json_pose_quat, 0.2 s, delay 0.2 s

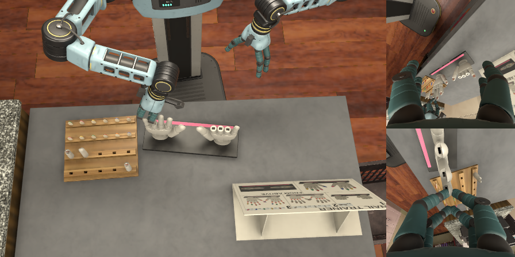R 450 -171 206, 4 -37 -93, 94 -31 16, 0, tips 19 -7 130, 19 9 131, -19 5 130, -19 -5 130. L 343 175 276, 15 -21 -96, 81 58 0, 112, tips 18 66 131, 19 -66 131, -19 -66 131, -19 66 131. Base. Camera 994 -103 1445, -35 6 -93, 16 99 0
{"right": {"position": [0.450, -0.171, 0.206], "rotation": [0.165, 0.803, 0.566, -0.089], "gripper": 0.000, "thumb": [0.019, -0.007, 0.130], "index": [0.019, 0.009, 0.131], "middle": [-0.019, 0.005, 0.130], "ring": [-0.019, -0.005, 0.130]}, "left": {"position": [0.343, 0.175, 0.276], "rotation": [0.117, 0.453, 0.882, -0.061], "gripper": 0.112, "thumb": [0.018, 0.066, 0.131], "index": [0.019, -0.066, 0.131], "middle": [-0.019, -0.066, 0.131], "ring": [-0.019, 0.066, 0.131]}, "base": [0.000, 0.000, 0.000]}

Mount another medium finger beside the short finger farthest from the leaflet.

{"right": {"position": [0.450, -0.171, 0.200], "thumb": [0.019, 0.019, 0.114], "index": [0.019, -0.031, 0.099], "middle": [-0.019, -0.031, 0.099], "ring": [-0.019, 0.032, 0.100]}, "base": [0.000, 0.000, 0.001]}
